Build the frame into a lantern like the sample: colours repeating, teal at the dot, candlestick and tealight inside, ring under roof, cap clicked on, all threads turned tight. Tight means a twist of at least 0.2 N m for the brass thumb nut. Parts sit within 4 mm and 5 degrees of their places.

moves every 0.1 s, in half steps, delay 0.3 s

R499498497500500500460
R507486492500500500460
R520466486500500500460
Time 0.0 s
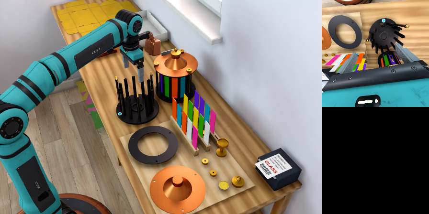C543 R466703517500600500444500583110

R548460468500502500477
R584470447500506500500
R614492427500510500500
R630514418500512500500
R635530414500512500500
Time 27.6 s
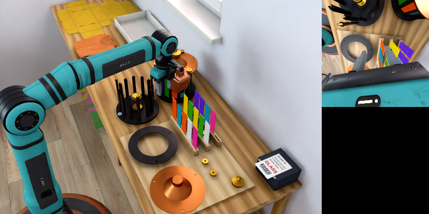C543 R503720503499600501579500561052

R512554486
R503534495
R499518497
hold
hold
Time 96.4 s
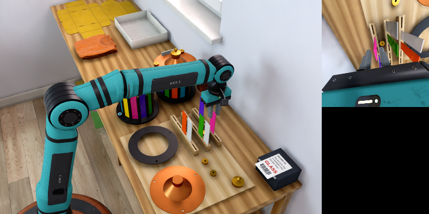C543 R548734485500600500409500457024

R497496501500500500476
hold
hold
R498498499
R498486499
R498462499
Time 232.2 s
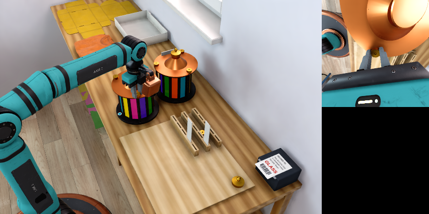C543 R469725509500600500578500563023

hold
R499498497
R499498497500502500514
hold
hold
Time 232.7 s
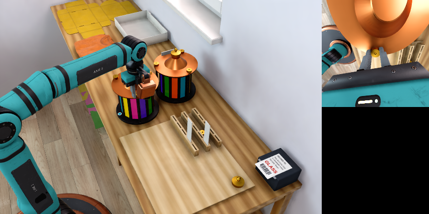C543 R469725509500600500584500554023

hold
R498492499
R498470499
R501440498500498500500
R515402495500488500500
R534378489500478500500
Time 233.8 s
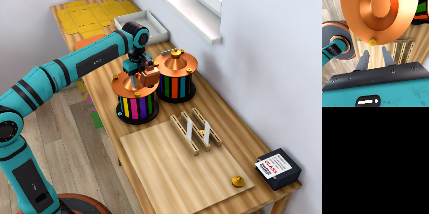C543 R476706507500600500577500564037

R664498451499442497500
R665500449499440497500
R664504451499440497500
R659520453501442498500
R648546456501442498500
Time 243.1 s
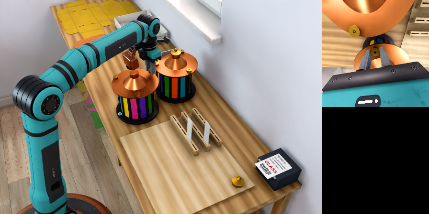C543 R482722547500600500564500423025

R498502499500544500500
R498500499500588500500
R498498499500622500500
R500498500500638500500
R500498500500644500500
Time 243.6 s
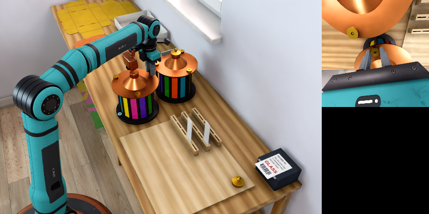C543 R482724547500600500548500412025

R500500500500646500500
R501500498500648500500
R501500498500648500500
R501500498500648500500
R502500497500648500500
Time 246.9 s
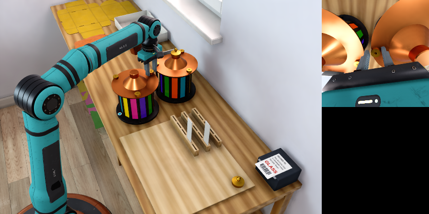C543 R483724547500600500446500416034

R500498496500364500500
R499498497500402500500
R499496497500444500500
hold
R499498497
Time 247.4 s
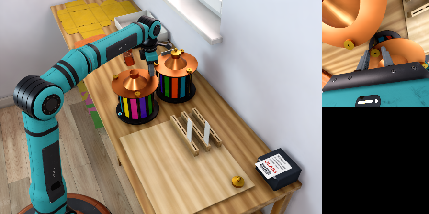C543 R483724547500600500535500406034

hold
hold
R499496497500544500466
R499496497500588500500
R499498497500622500500
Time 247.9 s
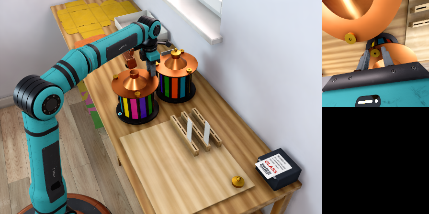C543 R483724547500600500545500410034

R499498497500636500500
R499498497500640500500
R499498497500642500500
R499498497500644500500
R500498496500644500500
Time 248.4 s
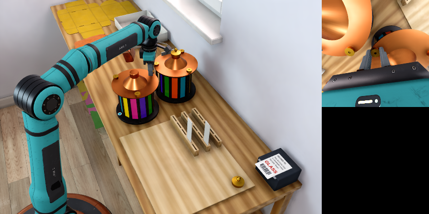C543 R483724547500600500473500404023

R500498496500642500500
R500498496500642500500
R500498496500642500500
R499498497500644500500
R499498497500644500500
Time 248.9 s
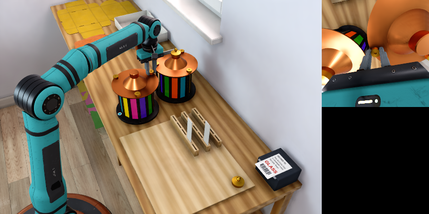C543 R483724547500600500405500469023

R499498497500636500500
R499498497500598500500
R500498496500556500500
hold
hold
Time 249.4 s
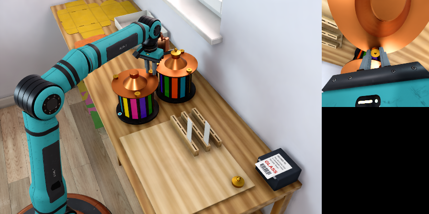C543 R483724547500600500419500558023

hold
hold
R499498497500456500511
R499498497500412500500
R499498497500378500500
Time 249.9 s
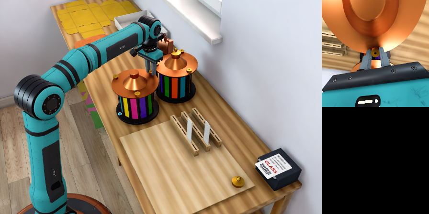C543 R483724547500600500424500566023

R498498496500364500500
R499496497500360500500
R499496497502358501500
R499496497502358501500
R499498497500358500500
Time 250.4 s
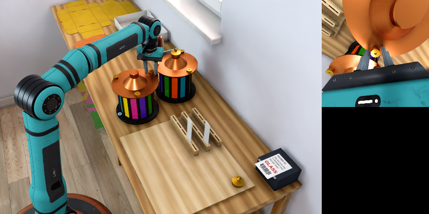C543 R483725547500600500400500498034

R499498497500358500500
R499498497500356500500
R499496497500356500500
R499496497500364500500
R499496497500402500500
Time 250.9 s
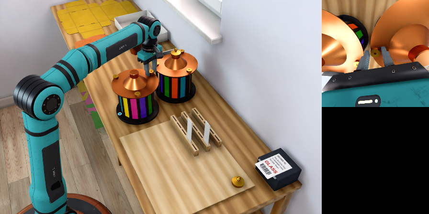C543 R482725547500600500446500416034

R499498497500444500500
hold
hold
hold
hold
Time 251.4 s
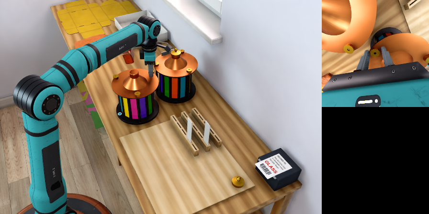C543 R482725547500600500506500400034

R501496498500544500466
R499496497500588500500
R499498497500622500500
R499498497500636500500
R499498497500640500500
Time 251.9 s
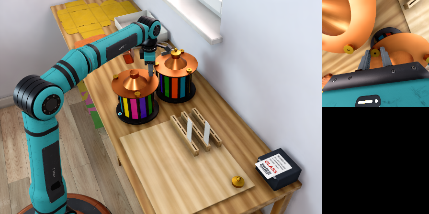C543 R483724547500600500488500401024

R499498497500642500500
R499498497500642500500
R499498497500642500500
R499498497500642500500
R498498496500644500500
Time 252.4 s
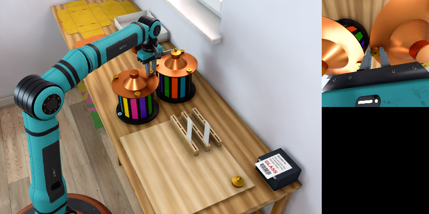C543 R483725547500600500412500452023

R498498496500644500500
R498498496500636500500
R498498496500598500500
R498498496500556500500
hold
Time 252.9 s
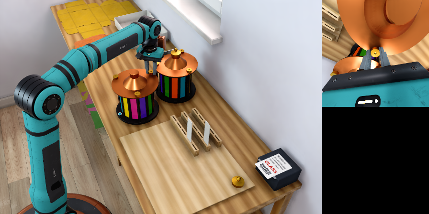C543 R483725547500600500411500546023

hold
hold
hold
R499498497
hold
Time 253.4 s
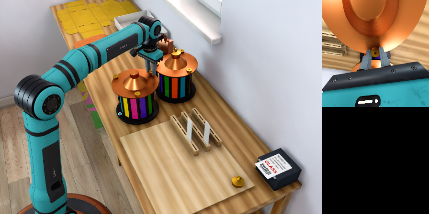C543 R483725547500600500425500566023

hold
hold
R499498497500500500500
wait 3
R499498497500492500511
R499498497500456500500
R498498496500414500500
R498496496500382500500
R498496496500366500500
R499496497500360500500
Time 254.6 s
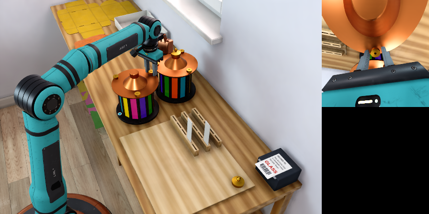C543 R483725547500600500418500557034

R499498497502358501500
R499498497502358501500
R499498497502358501500
R499496497500358500500
R501496498500358500500
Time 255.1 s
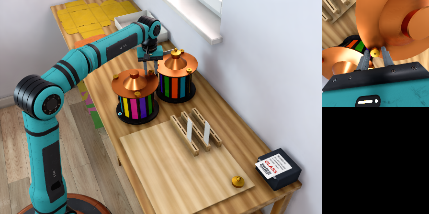C543 R482725547500600500405500469034

R501496498500358500500
R501498498500364500500
R499498497500400500500
hold
hold
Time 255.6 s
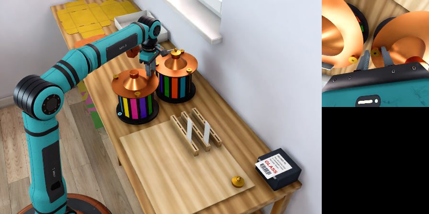C543 R483725547500600500472500404034

hold
R499498497500498500500
hold
hold
R499496497500544500466
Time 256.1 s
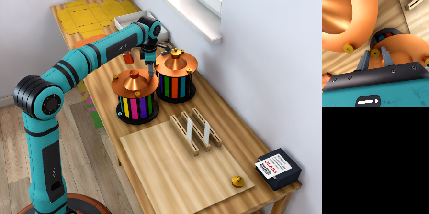C543 R483725547500600500506500400034

R499496497500588500500
R499496497500622500500
R499498497500636500500
R499498497500640500500
R499498497500642500500
R499498497500642500500
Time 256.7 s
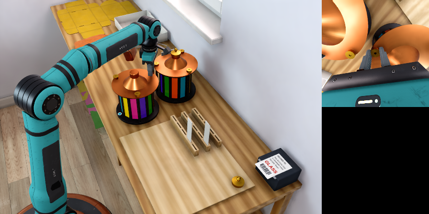C543 R483725547500600500462500407023

R499498497500642500500
R498498496500642500500
R498498496500642500500
R498498496500642500500
R498498496500636500500
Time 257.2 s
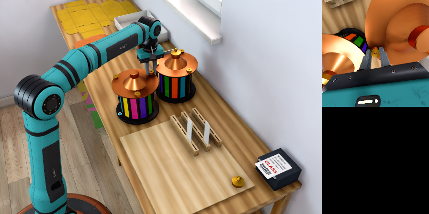C543 R483725547500600500402500479023

R498498496500600500500
hold
R498498496500524500500
hold
hold
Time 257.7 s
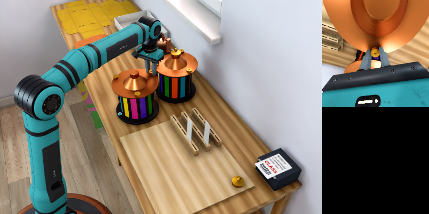C543 R483725547500600500421500561023

hold
R499498497
hold
hold
hold
R499498497500500500500
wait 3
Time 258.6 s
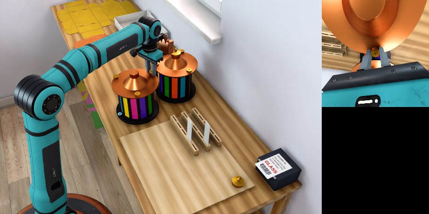C543 R483725547500600500425500566023

R499498497500492500511
R499498497500458500500
R498498496500418500500
R498496496500384500500
R498496496500368500500
R499496497500360500500
R499498497500358500500
R499498497500358500500
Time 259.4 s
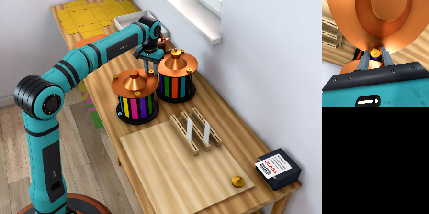C543 R483725547500600500404500528034

R499498497500358500500
R499496497500358500500
R499496497500358500500
R499496497500358500500
R499498497500362500500
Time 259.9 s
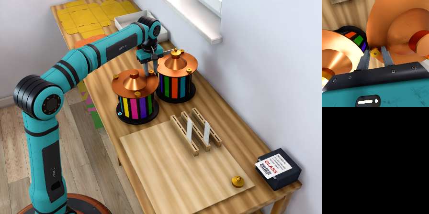C543 R482725547501600500423500437034

R501498498499396502500
hold
R501498498500474500500
R499496497500492500500
hold
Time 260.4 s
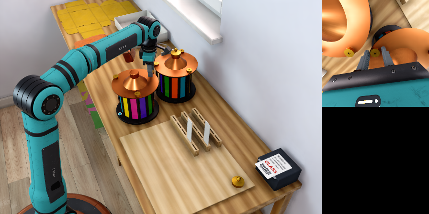C543 R483725547500600500500500400034

hold
R499498497500544500466
R499498497500588500500
R499498497500622500500
R499498497500636500500
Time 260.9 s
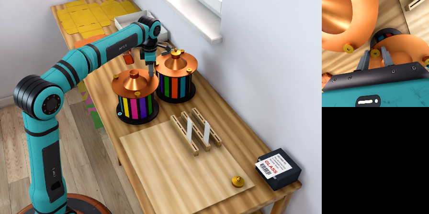C543 R483725547500600500506500400034

R499498497500640500500
R499498497500642500500
R499498497500642500500
R499498497500644500500
R498498496500644500500
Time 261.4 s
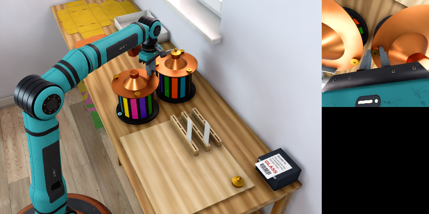C543 R483725547500600500430500428023

R498498496500644500500
R498498496500642500500
R498498496500634500500
R498498496500598500500
R498498496500556500500
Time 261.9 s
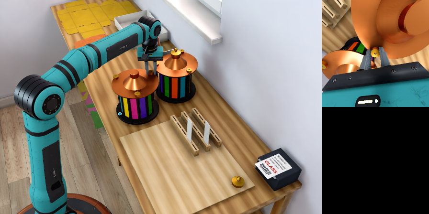C543 R483725547500600500402500519023

R498498496500524500500
hold
hold
hold
R499498497
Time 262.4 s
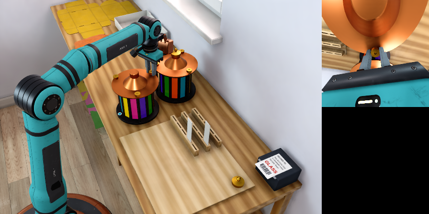C543 R483725547500600500425500566023

hold
hold
hold
R499498497500500500500
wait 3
R499498497500492500511
R499498497500456500500
R498498496500414500500
R498498496500380500500
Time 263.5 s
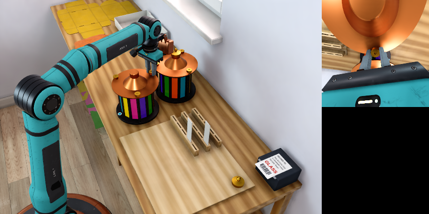C543 R483725547500600500425500566034

R498496496500366500500
R499496497500360500500
R499496497500358500500
R499498497500358500500
R499498497502358501500
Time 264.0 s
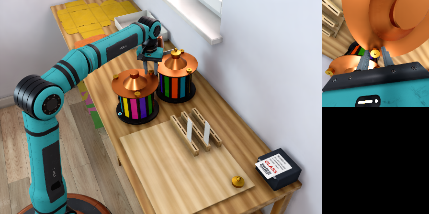C543 R482725547500600500400500498034

R499498497502358501500
R501496498500358500500
R501496498500358500500
R501496498500364500500
R499498497500400500500
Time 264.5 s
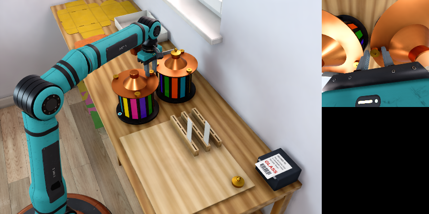C543 R482725547500600500446500416034

hold
hold
R498498499500492500500
hold
hold
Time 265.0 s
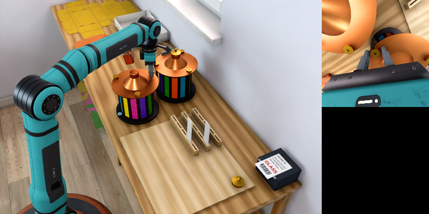C543 R483725547500600500505500400034

R499496497
R499496497500508500466
R499496497500544500500
R499498497500586500500
R499498497500620500500
R499498497500634500500
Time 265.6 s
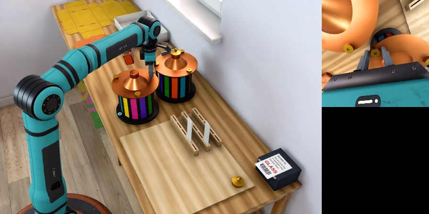C543 R482725547500600500504500400034

R499498497500640500500
R499498497500642500500
R500498496500642500500
R500498496500642500500
R499498495500642500500
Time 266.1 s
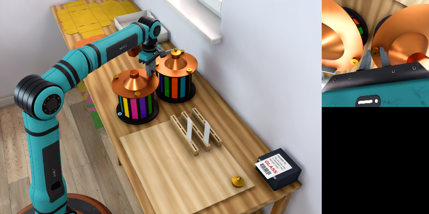C543 R483725547500600500430500429025

R498498496500642500500
R498498496500642500500
R498498496500636500500
R498498496500600500500
hold
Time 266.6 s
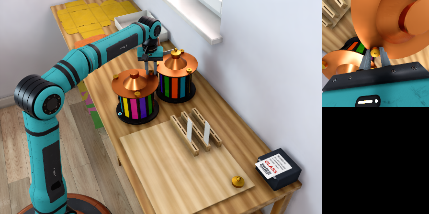C543 R483725547500600500402500518025

R498498496500524500500
hold
hold
hold
R499498497
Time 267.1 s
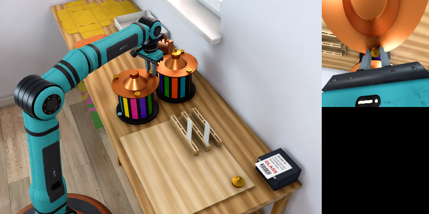C543 R483725547500600500425500566025

hold
hold
hold
R499498497500500500500
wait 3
R499498497500492500510
R498498496500458500509
R498498496500418500500
R498496496500384500500
R498496496500368500500
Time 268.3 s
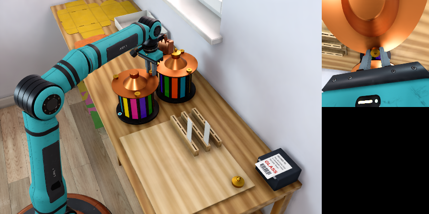C543 R483725547500600500424500565035

R499496497500360500500
R499498497500358500500
R499498497500358500500
R499498497500358500500
R499496497500358500500
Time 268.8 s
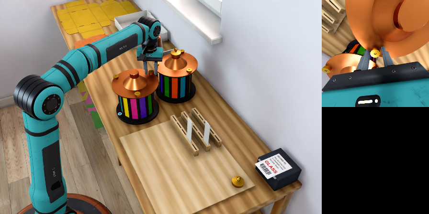C543 R482725547500600500400500491034

R499496497500358500500
R499496497500358500500
R499498497500358500500
R501498498500358500500
R501498498500362500500
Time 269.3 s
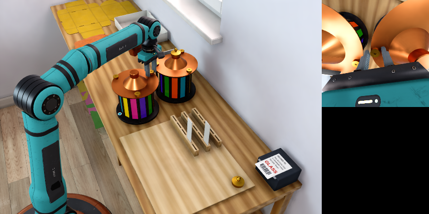C543 R482725547501600500452500412034

R501498498500396500500
hold
R499496497500474500500
hold
hold
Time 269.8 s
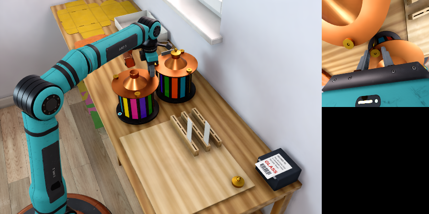C543 R483725547500600501538500407034

hold
R499498497500544500466
R499498497500588500500
R499498497500622500500
R499498497500636500500
